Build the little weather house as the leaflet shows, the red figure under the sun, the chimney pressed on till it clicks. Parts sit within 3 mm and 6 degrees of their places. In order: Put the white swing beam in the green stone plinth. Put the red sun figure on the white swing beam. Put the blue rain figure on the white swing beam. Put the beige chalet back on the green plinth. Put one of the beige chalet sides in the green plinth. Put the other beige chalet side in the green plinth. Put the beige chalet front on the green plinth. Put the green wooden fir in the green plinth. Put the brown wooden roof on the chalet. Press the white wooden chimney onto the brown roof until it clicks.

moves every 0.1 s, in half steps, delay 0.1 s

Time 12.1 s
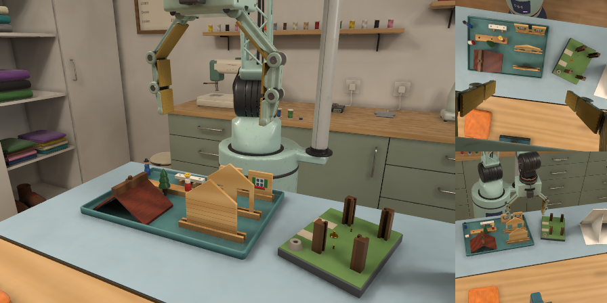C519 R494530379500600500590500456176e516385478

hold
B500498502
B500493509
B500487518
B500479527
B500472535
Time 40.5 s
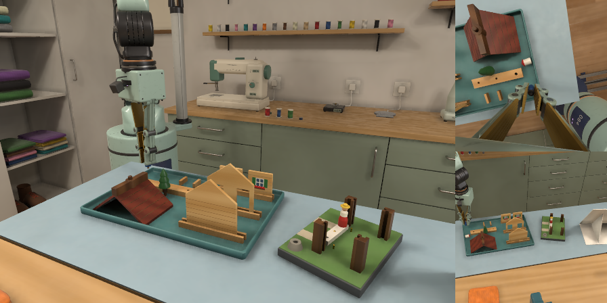C519 R443574463500600499431501572016e427389521

R573456439
R582466431
R582466433500498498500
R582466431
R584464433
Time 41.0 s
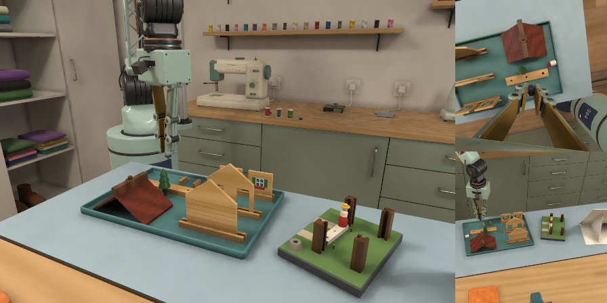C519 R463562446498600501430498572016e433391521

R584466433499498496500
R582466433
R582466431
R582466433
R582466433
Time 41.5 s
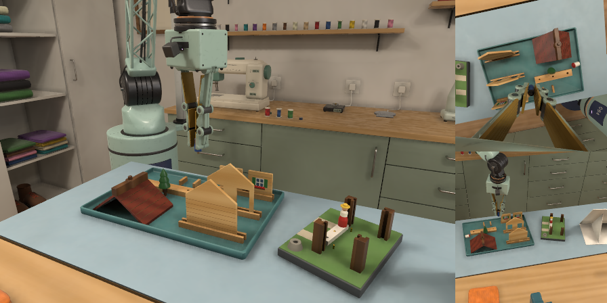C519 R484552428499600501430498571016e443395512

R582468431497498495500
R584480431
R586494431
R587510429498498498500
R587520429
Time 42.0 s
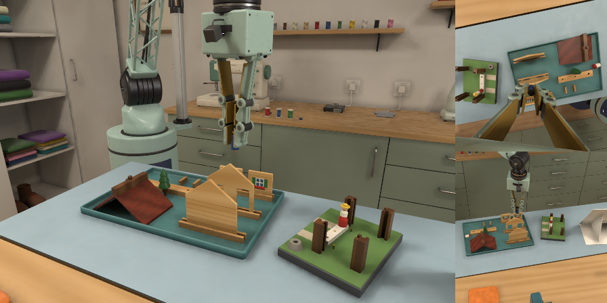C519 R506546410499600501429498571016e454404501

R587524429
R587524429
R587524427
R587524429
R586524431
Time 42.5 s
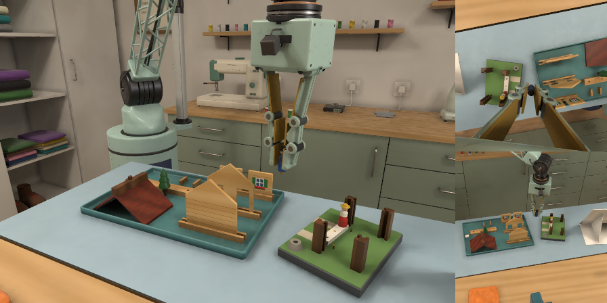C519 R529552391499600502429497570016e470421483

R582526433497498495500
R566534445
R548542460
R527538480
R509530493
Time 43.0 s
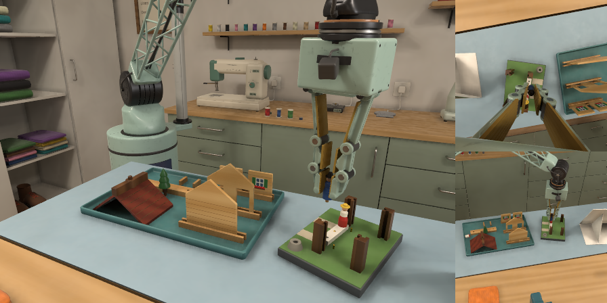C519 R546560377499600502428498569016e483440470

R500516500
R500506500
hold
hold
R502516502498500502500
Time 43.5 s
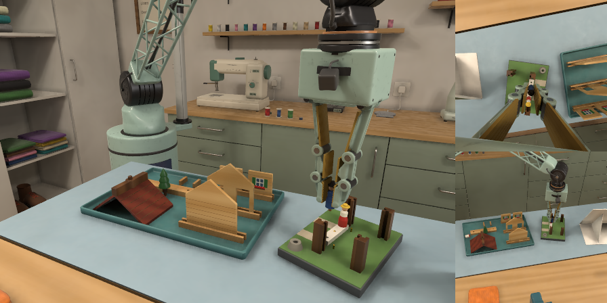C519 R546562377501600501428500569016e483440469

R501532504
R502548502
R500552500
R500546500500500500500
R500532500
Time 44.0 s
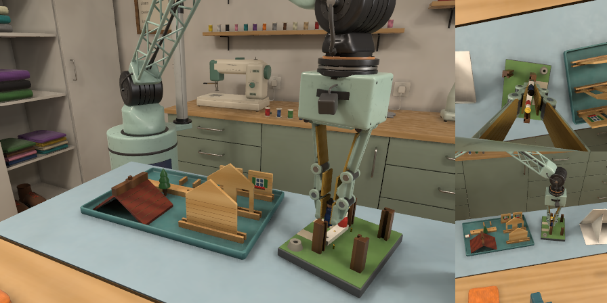C519 R546573377500600500428500569016e485443468

R500518500
R500516498
R500516500
R500512500
R500506500
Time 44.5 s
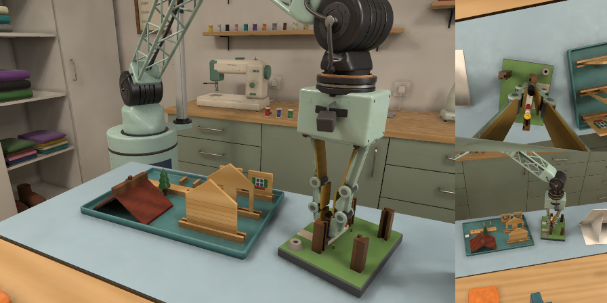C519 R546578377500600500428500569016e486445467

R500502500
hold
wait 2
R500500500500500500513
hold
hold
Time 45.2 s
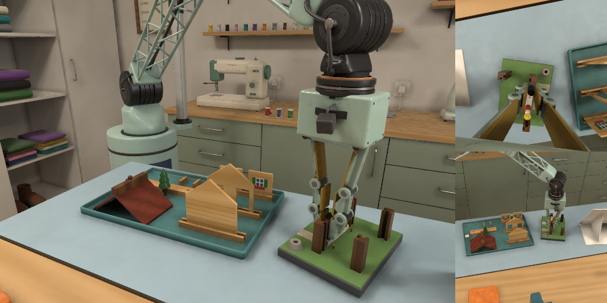C519 R546578377500600500428500569016e486446466

hold
hold
hold
hold
hold
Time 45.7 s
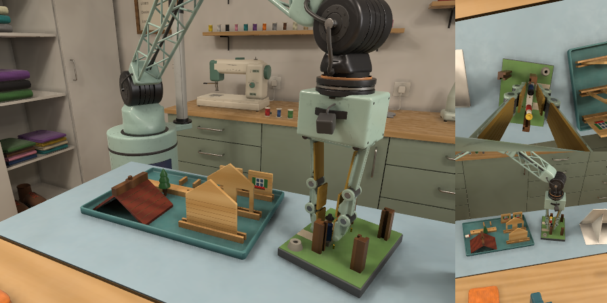C519 R546578377500600500428500569029e486446466

hold
hold
hold
hold
hold
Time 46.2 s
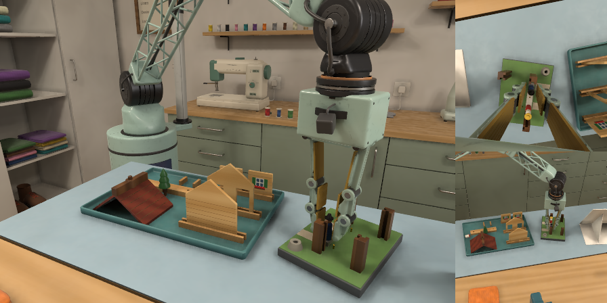C519 R546578377500600500428500569029e486446466

hold
hold
hold
hold
hold
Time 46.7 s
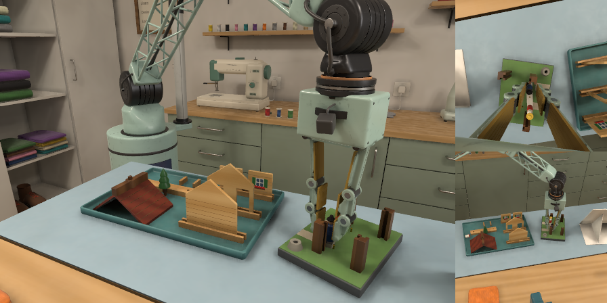C519 R546578377500600500428500569029e486446466

hold
hold
hold
hold
hold
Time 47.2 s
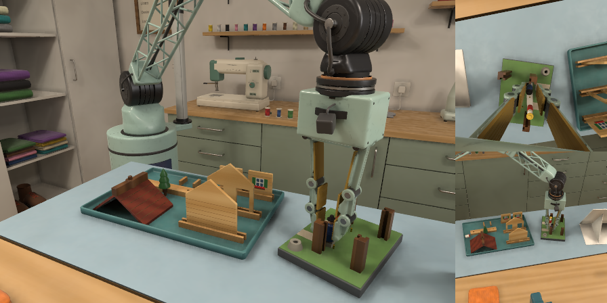C519 R546578377500600500428500569029e486446466

R500500500500500500480
hold
hold
hold
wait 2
R500500500500500500513
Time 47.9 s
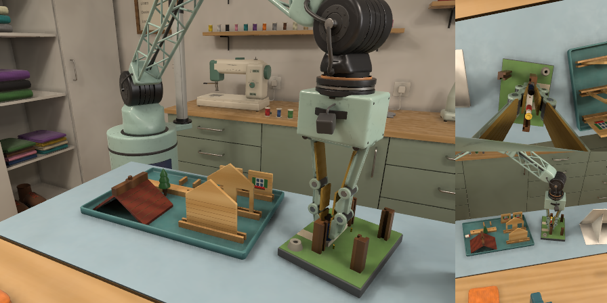C519 R546578377500600500428500569016e486446466

hold
hold
hold
hold
hold
R500484500
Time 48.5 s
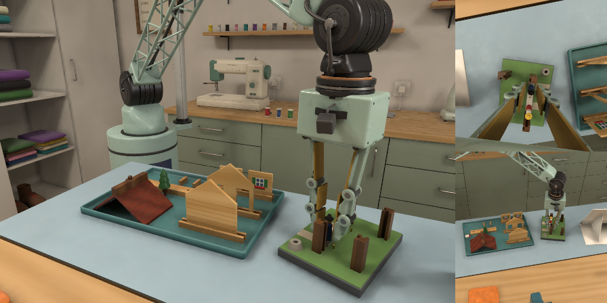C519 R546578377500600500428500569029e486446466

R500464500
R498440500
R494428501500504500497
R464424509500522500500
R431430519502544500500
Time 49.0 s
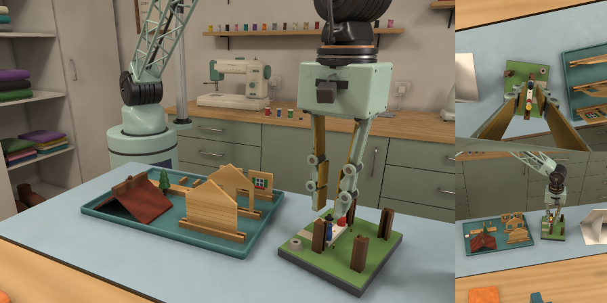C519 R545565377500600499430501572026e484441469

R404444525502560500500
R391460529502570500500
R383468530502576500500
R383468530502576500500
R385478530504574503500
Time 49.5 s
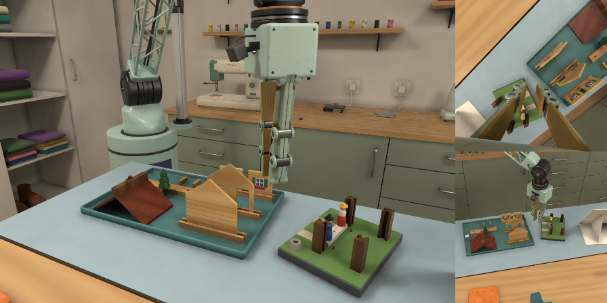C519 R518553385501600498484502599026e466422479

R391488529504570503500
R410504522504558503500
R429512518503544505500
R452518511503530505500
R473514508503518505500
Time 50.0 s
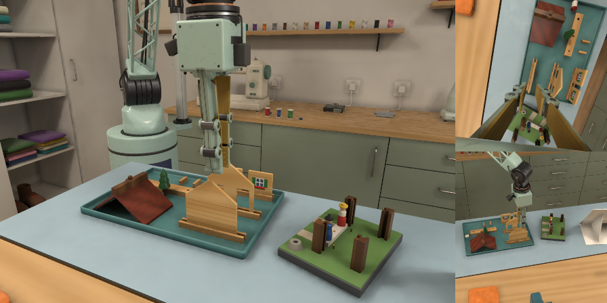C519 R494552391501600499537500593026e451411487

R488508502
hold
hold
hold
R500520500500500500500
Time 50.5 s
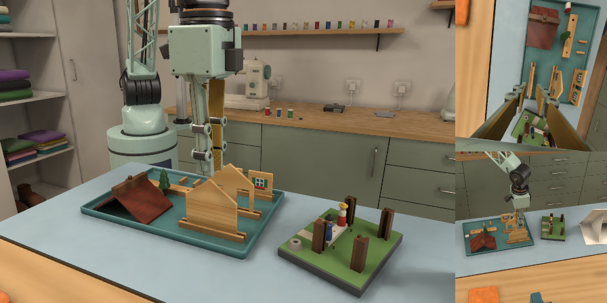C519 R491554392500600500542500591026e450411486

R500538502
R500554500
R500554502
R500544500
R500526500
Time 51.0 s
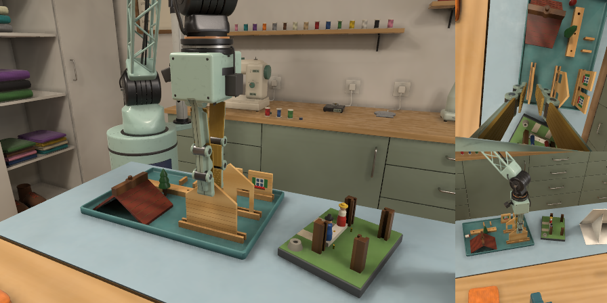C519 R491566392500600501542499591026e453415481

R500510500
hold
hold
R500500500500500500473
R500500500
hold
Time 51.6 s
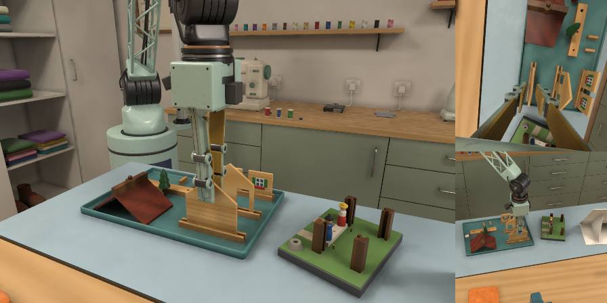C519 R491567392500600500542500591024e453416481

hold
hold
hold
hold
hold
R500480500
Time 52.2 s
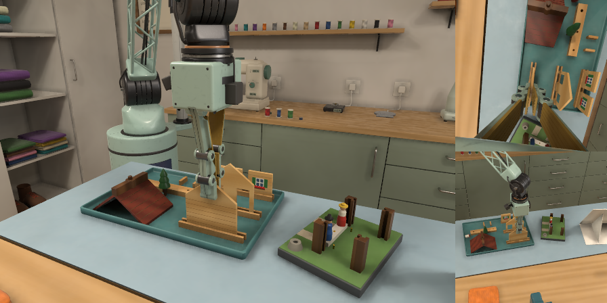C519 R491567392500600500542500591004e453416481

R504458499500498500500
R519434495500490500500
R540424487500480500500
R569424481500468502500
R595432473500456500500
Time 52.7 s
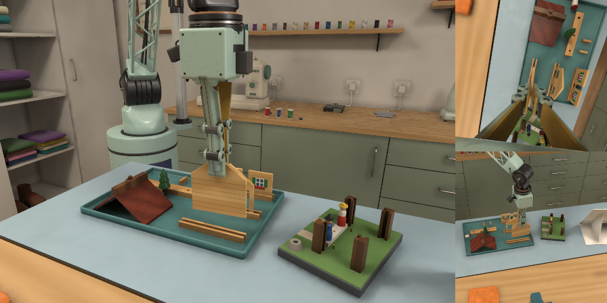C519 R497552390500600500532500595004e453413485

R609444469502448500500
R614454465500446500500
R620472464500444498500
R626490463499440496500
R629502461499440496500
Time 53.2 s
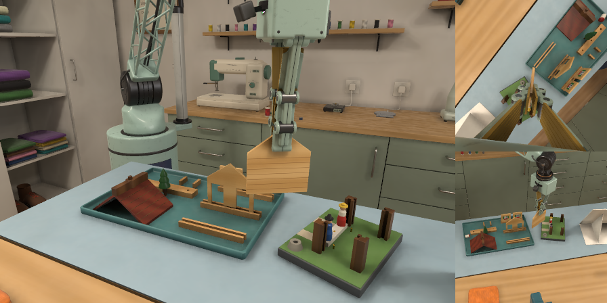C519 R530539380499600501478499597004e471426477

R626502463499440496500
R622500464499442496500
R616504468499446496500
R595516473497456495500
R570530479496468497500
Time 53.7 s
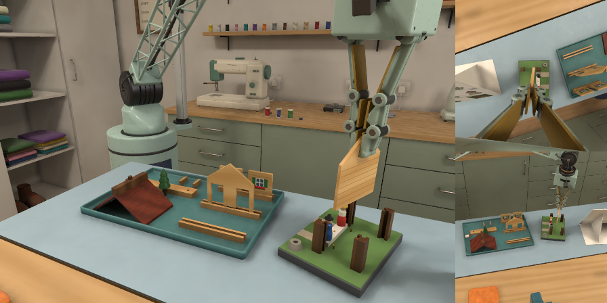C519 R558539372499600501436498577004e488446468

R536532489498482498500
R513528494
R500516498
hold
hold
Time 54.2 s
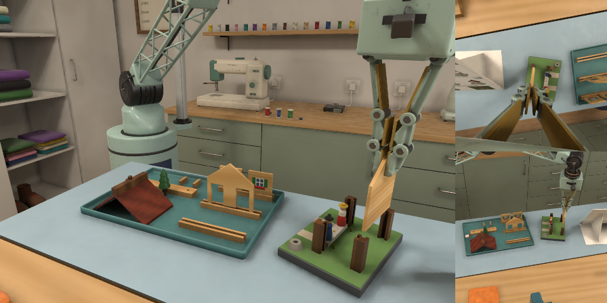C519 R565545370500600501428499569004e495455464

hold
hold
hold
R502508502
R502514502498500498500
R502518500
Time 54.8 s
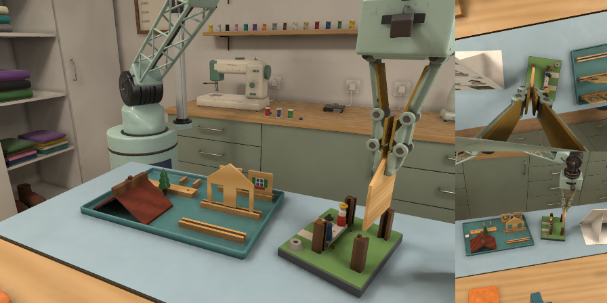C519 R565546370500600500428500569004e494454465

R500512500
R500512500
R500508500
hold
R500500500500500500500
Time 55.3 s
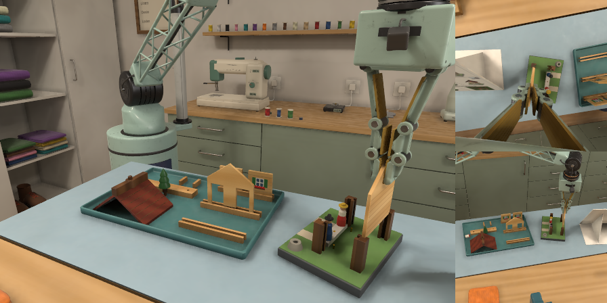C519 R565549370501600500428501569004e494454465

R500500500
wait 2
R500516500
R500532500
R500546500
R500546500
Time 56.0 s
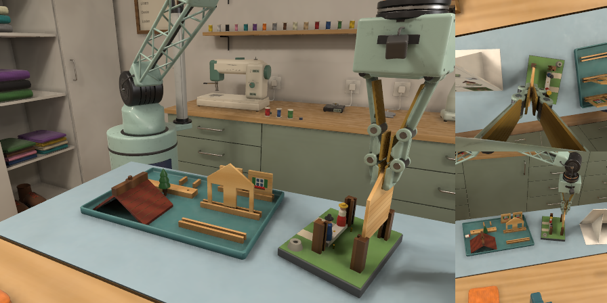C519 R565554370500600500428500569004e494455464

R502540500
R500530500
R500520500
R500512500
R500506500
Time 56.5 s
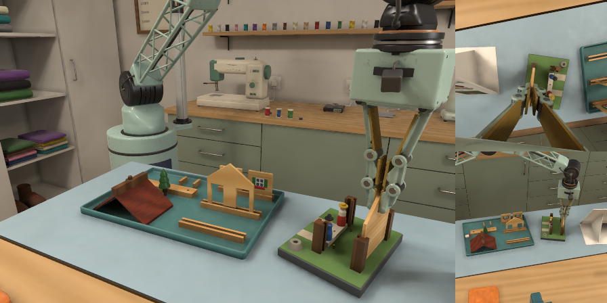C519 R565563370500600500428500569004e495457464

hold
hold
R500502500500500500512
hold
hold
hold
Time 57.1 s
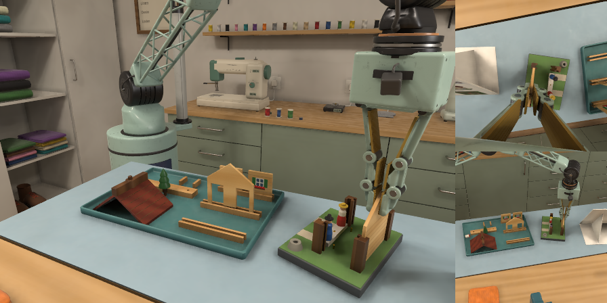C519 R565563370500600500428500569013e495457464

hold
hold
hold
hold
R500484500
R500466500
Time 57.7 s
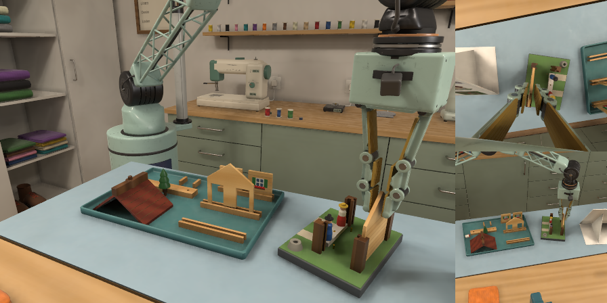C519 R565564370500600500428501569018e495457464

R500444500
R497434504500502500508
R480436526502514500500
R463448549502528500500
R448474571500542500500
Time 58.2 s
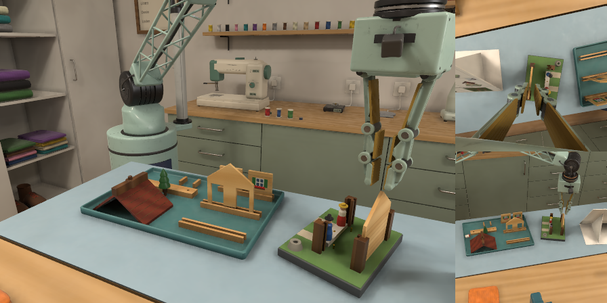C519 R562549374501600500433501574025e490446470

R440498583500548500500
R433514590502552502500
R429516593504556503500
R428516595504556503500
R428516595504554503500
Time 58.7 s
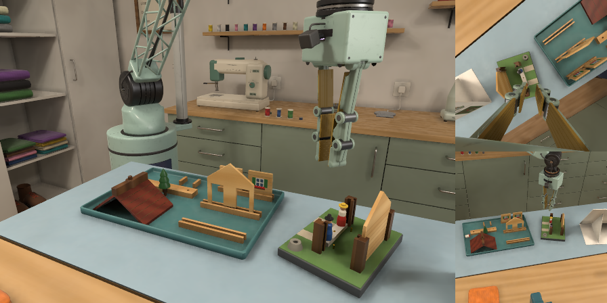C519 R547550395501600498470502595026e479425485

R430518595504556503500
R430518593504556503500
R433524588506552503500
R440532583506546503500
R453542562506536503500
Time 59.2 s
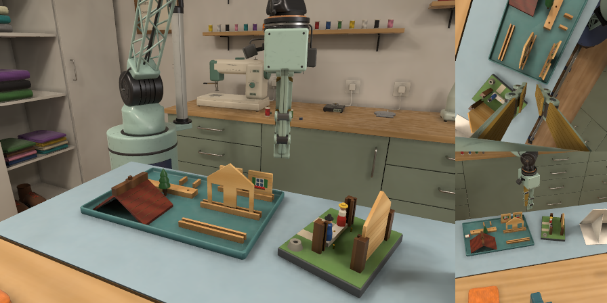C519 R528555420501600498521502598026e467408502

R468546544504526503500
R483540522504514503500
R494530511504506503500
R500516502
R500506500
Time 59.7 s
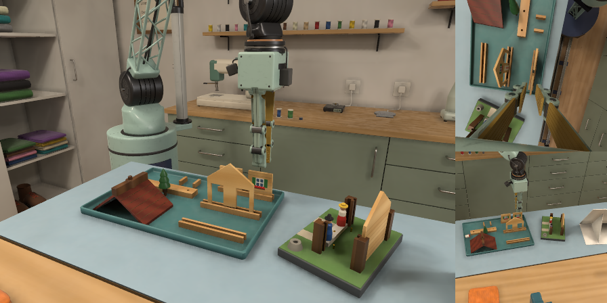C519 R520566431500600499542501591026e466406504

hold
hold
hold
R500516500
R498532502
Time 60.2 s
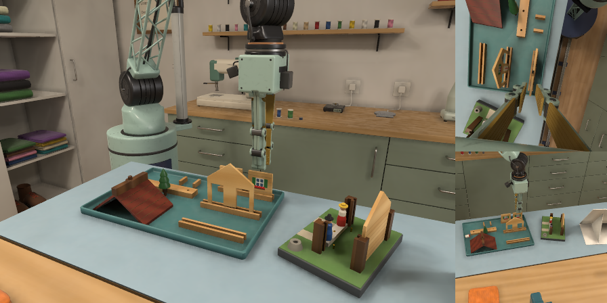C519 R520566431500600500542500591026e466406503

R500546502
R500546502
R500538500
R500522498
R500510500
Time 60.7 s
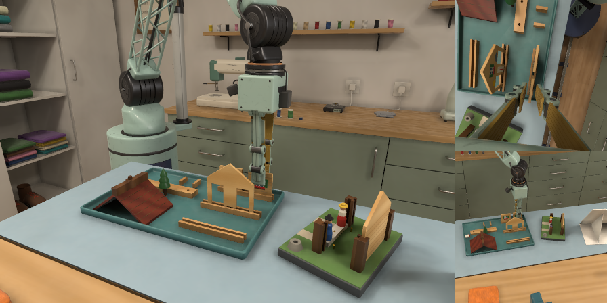C519 R520577431500600500542500591026e469410499

hold
hold
hold
R500500500500500500474
hold
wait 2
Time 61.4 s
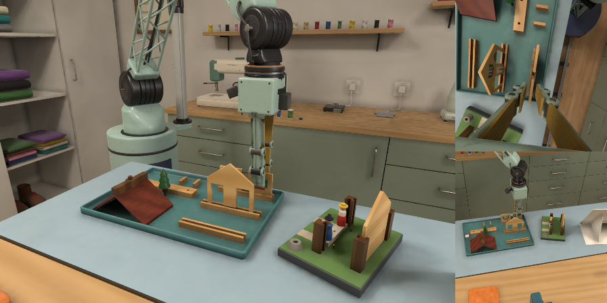C519 R520578431500600500542500591026e470411498

hold
hold
hold
hold
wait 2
R500486500
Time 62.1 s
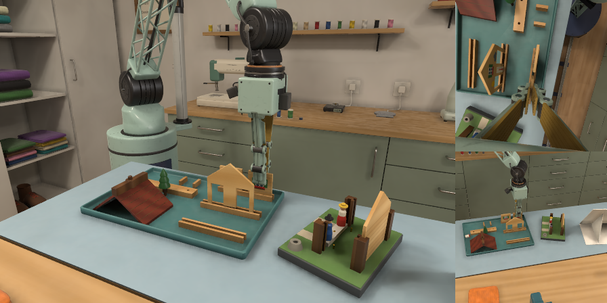C519 R520578431500600500542500591004e470411498

R500470500
R500452500
R500440500
R500418498500502500500
R503406490
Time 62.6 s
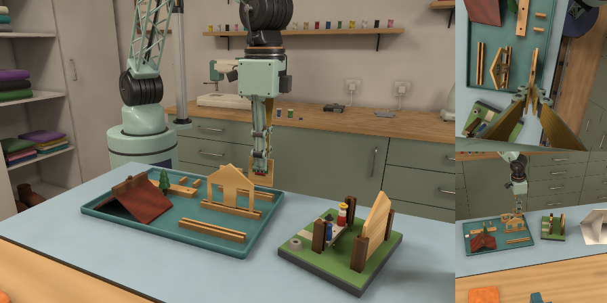C519 R520566431500600499542501591004e466407503

R515416464502506500500
R527436433504510501500
R536460412504512503500
R540470405500514500500
R542476401498514500500
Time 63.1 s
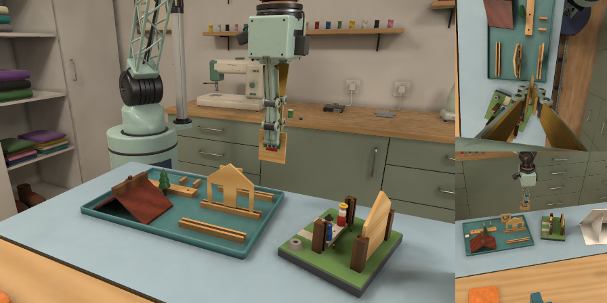C519 R527547414499600502550499587004e466409498

R542476403496514497500
R542476403496514497500
R540476401496514499500
R540476401496514499500
R542478401496514497500
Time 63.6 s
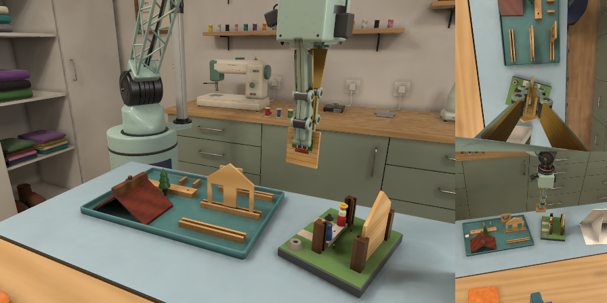C519 R537540390499600502560499580004e473421485

R542480403496514497500
R540488405496514497500
R533506422496512499500
R522524444496508499500
R512530469
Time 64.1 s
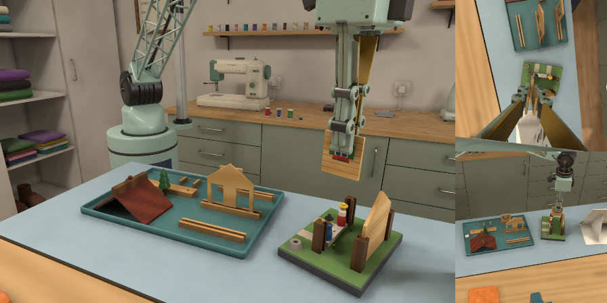C519 R546536368499600502569499573004e482442467

R504526486
R500516498498500498500
hold
R500500500
hold
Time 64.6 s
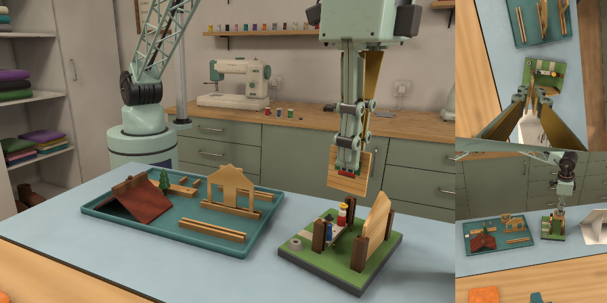C519 R547541365500600500569500572004e483446464

hold
hold
R500514500
R502532500498500502500
R502552500
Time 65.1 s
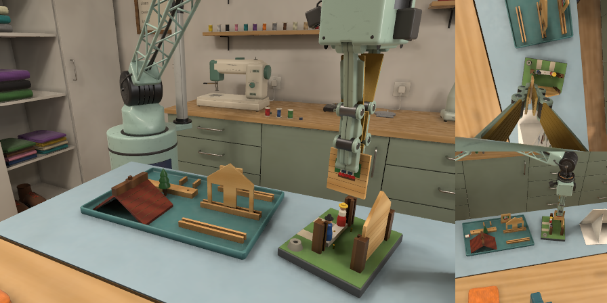C519 R547543365500600500569500572004e483447464

R500562502
R500558500
R500544500
R500530500
R500520500
